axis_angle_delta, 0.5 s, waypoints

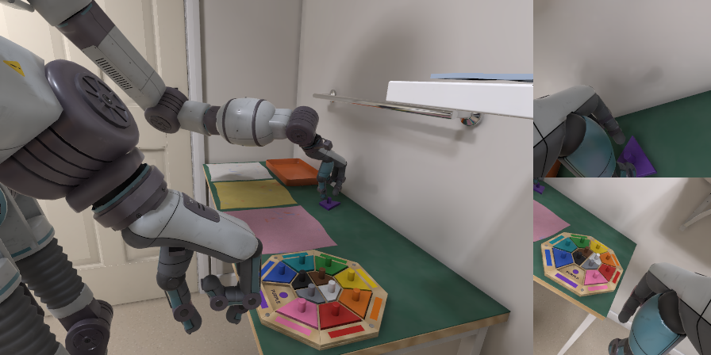R 332 -342 861, -1 1 -100, 100 -1 -1, 14, tips 22 33 153, 23 82 155, 9 54 93. L 763 168 788, 2 1 -100, -94 -35 -3, 18, tips 21 -31 153, 23 -85 155, 9 -54 92. Base. Camera 301 -633 1128, 28 91 -31, 96 -29 3

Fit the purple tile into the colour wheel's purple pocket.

right position: 0.0 0.0 0.0; rotation: -0.10 0.57 -0.81 0.2; gripper: 1.4; thumb: 0.0 0.0 0.0; index: 0.0 0.0 0.0; middle: 0.0 0.0 0.0
left position: 0.0 0.0 -1.1; rotation: -0.27 0.18 -0.95 0.7; gripper: 1.8; thumb: 0.0 0.0 0.0; index: 0.0 0.0 0.0; middle: 0.0 -0.1 0.0
base: 0.0 0.0 0.0
